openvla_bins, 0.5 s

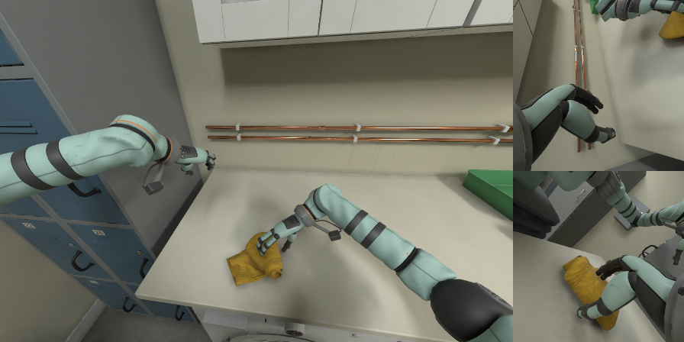R 48 222 483, -34 85 39, -88 -14 -46, 63, tips 13 2 105, 18 77 106, 4 78 105. L -162 -5 490, -18 39 90, -88 35 -33, 39, tips 12 -13 105, 18 -65 105, 3 -65 106. Base. Head 15 24. Camera 481, -4 -84 -54

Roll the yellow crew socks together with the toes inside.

132 128 131 125 123 136 154 128 133 128 128 124 128 128 123 128 128 128 128 128 128 128 124 128 128 128 128 128 128 128 128 128 128 128 128 128 128
